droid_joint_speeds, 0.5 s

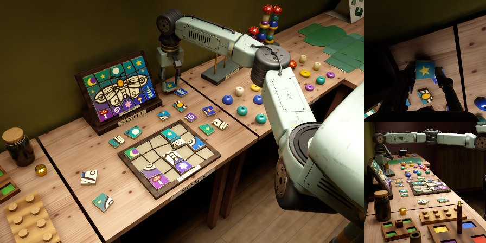R joints 47 95 -91 61 95 -92 34, 853 -186 732, 0 0 -100, -35 -94 1, 43. Torso joints 509. Base. Camera 151 433 1418, 52 -51 -69, -68 -73 3

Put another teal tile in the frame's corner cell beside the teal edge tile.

[0.47, 0.14, 0.04, 0.97, 0.15, 0.07, 1.54, 0.69, 0.000, 0.000, 0.000, 0.000]
